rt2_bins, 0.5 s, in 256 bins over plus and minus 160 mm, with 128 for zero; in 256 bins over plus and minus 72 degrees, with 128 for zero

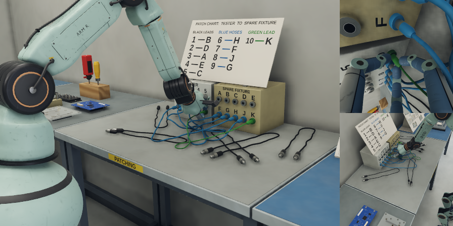R 648 29 55, 79 28 -55, -62 33 -71, 16, tips 0 -19 147, 11 8 144, -12 8 144. Base. Camera -370 -846 415, 67 69 -26, 71 -70 -4

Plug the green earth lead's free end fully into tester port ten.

0 114 125 132 128 128 128 204 128 128 128 128 127 128 129 127 128 128 128 128
